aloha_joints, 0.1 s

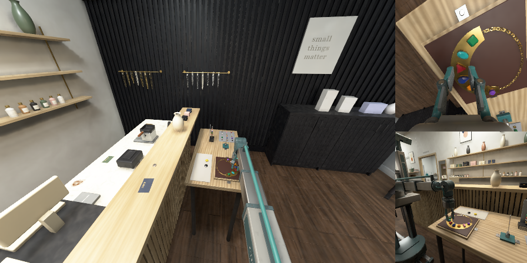R joints -1 92 153 163 0 -92 24, 825 17 65, 0 0 -100, 39 92 0, 30. Torso joints 628. Camera 45 184 795, 86 14 -49, 16 -99 0
[-0.022, 1.602, 0.153, 0.163, 0.000, -1.606, 0.421, 0.31, 0.628]

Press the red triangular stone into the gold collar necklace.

[-0.002, 1.660, 0.151, 0.161, 0.000, -1.664, 0.401, 0.41, 0.628]
